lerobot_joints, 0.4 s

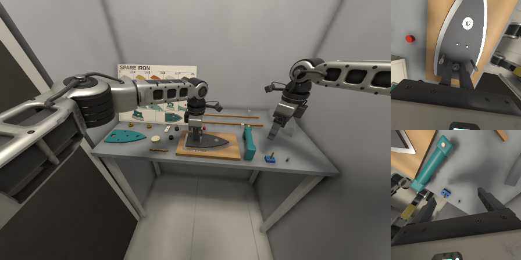R joints 109 39 -115 74 -72 82 -18, 538 -265 113, 0 1 -100, 76 -65 0, 99. L joints 94 8 -104 58 101 -81 -42, 550 42 48, 0 0 -100, -100 1 0, 17. Torso joints 327. Base. Camera 126 8 413, 79 7 -61, 9 -100 0
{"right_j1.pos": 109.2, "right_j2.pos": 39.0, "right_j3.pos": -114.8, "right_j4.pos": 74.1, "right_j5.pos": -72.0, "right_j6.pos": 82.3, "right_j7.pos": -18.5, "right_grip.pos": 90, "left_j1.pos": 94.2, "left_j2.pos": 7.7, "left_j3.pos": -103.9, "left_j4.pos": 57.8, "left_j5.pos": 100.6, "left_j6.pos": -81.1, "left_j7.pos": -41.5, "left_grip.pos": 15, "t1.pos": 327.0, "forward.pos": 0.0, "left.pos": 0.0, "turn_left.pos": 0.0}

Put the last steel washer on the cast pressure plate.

{"right_j1.pos": 109.2, "right_j2.pos": 39.0, "right_j3.pos": -114.8, "right_j4.pos": 74.1, "right_j5.pos": -72.0, "right_j6.pos": 82.3, "right_j7.pos": -18.5, "right_grip.pos": 90, "left_j1.pos": 93.8, "left_j2.pos": 7.6, "left_j3.pos": -103.9, "left_j4.pos": 57.8, "left_j5.pos": 100.4, "left_j6.pos": -80.8, "left_j7.pos": -41.5, "left_grip.pos": 12, "t1.pos": 327.0, "forward.pos": 0.1, "left.pos": 0.0, "turn_left.pos": 0.0}
